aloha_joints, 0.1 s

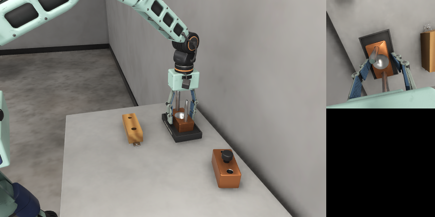R joints 5 59 14 72 -15 52 -66, 643 34 52, 0 0 -100, -98 20 0, 74. Torso joints 410. Base. Camera 187 -650 528, 43 77 -47, 88 -48 1
[0.083, 1.021, 0.240, 1.253, -0.262, 0.900, -1.158, 0.53, 0.410, 0.000, 0.000, 0.000]

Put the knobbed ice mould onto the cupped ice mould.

[0.085, 1.013, 0.241, 1.259, -0.261, 0.902, -1.159, 0.53, 0.410, 0.000, 0.000, 0.000]
